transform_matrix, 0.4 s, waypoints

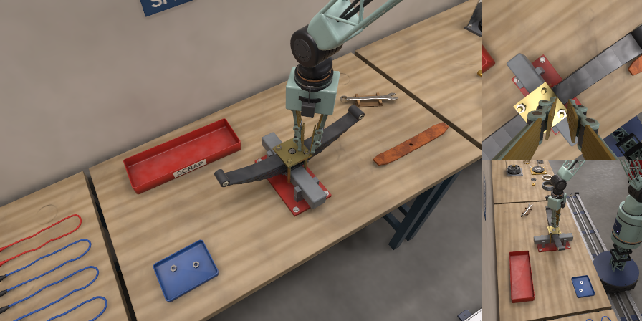R 735 116 175, 0 0 -100, -71 -70 0, 24. Base. Camera 223 539 960, 57 -23 -79, -48 -87 -9
matrix: 0.701 -0.713 -0.005 0.735 -0.713 -0.701 0.001 0.116 -0.004 0.003 -1.000 0.175; gripper: 0.024
base: 0.000 0.000 0.000

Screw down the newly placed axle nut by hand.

matrix: 0.701 -0.713 0.002 0.714 -0.713 -0.701 0.000 0.134 0.001 -0.001 -1.000 0.176
base: 0.000 0.000 0.001
